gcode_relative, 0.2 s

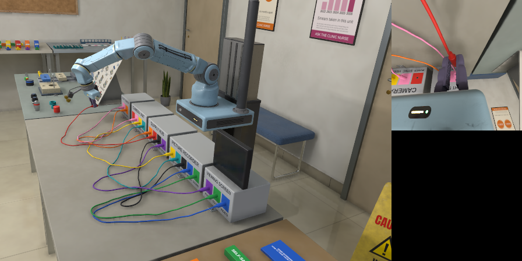R 640 -144 81, -25 -5 -97, 21 -98 0, 11. Base. Camera 1017 1550 630, -47 -80 -37, -87 48 7

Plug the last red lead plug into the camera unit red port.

G91 G1 X-25.0 Y37.9 Z-0.4 A0.1 B0.1 C-3.4 S0.0
